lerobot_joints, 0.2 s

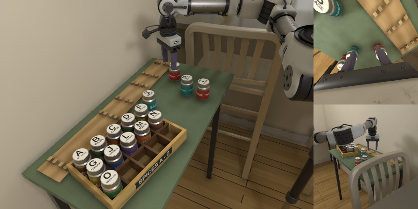R joints 70 97 -83 103 -81 95 -25, 711 -154 129, 0 -1 -100, 85 -52 0, 58. Torso joints 586. Base. Camera 297 578 585, 44 -65 -62, -86 -51 -7
{"j1.pos": 70.2, "j2.pos": 97.4, "j3.pos": -83.3, "j4.pos": 103.2, "j5.pos": -81.5, "j6.pos": 95.0, "j7.pos": -24.6, "grip.pos": 53, "t1.pos": 586.1, "forward.pos": 0.0, "left.pos": 0.0, "turn_left.pos": 0.0}

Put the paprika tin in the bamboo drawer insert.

{"j1.pos": 71.9, "j2.pos": 96.7, "j3.pos": -83.8, "j4.pos": 98.0, "j5.pos": -83.0, "j6.pos": 95.4, "j7.pos": -32.8, "grip.pos": 53, "t1.pos": 586.4, "forward.pos": 0.0, "left.pos": 0.0, "turn_left.pos": 0.0}
